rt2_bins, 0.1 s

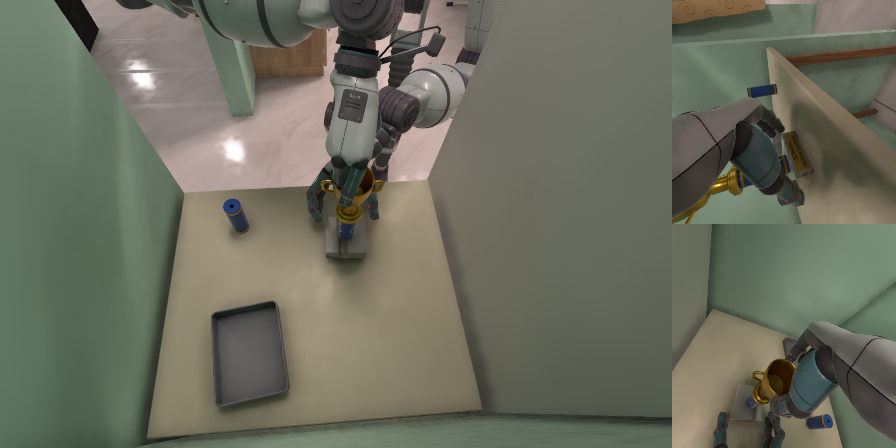R 724 65 241, 1 0 -100, 100 -3 1, 41, tips 21 17 153, 22 100 155, 8 56 79. L 679 52 42, 84 26 -49, -29 96 1, 106, tips 22 5 153, 30 -120 155, 6 -121 154. Base. Camera 1065 111 723, -46 -10 -88, -24 97 2

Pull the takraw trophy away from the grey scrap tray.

0 128 128 128 128 128 128 201 128 128 128 128 128 128 128 128 128 132 129 125 128 128 128 67 128 125 128 128 131 128 128 131 128 128 128 128
